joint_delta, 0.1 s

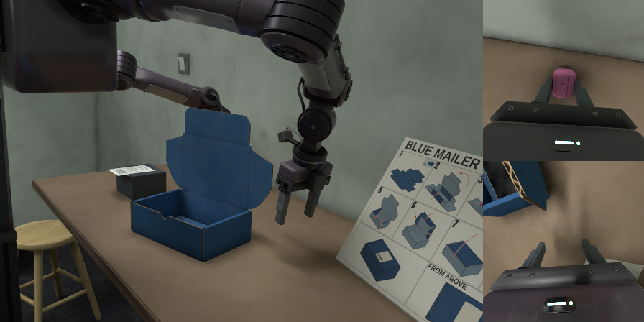R joints 71 60 -94 97 -64 -2 33, 453 -262 98, 0 21 -98, 100 1 0, 74. L joints 53 24 -56 39 -46 -31 79, 683 273 24, 37 2 -93, 5 -100 0, 43. Torso joints 847. Base. Camera -190 -928 427, 58 78 -23, 81 -59 4

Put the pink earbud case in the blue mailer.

L497520509538483489516491 B500500500
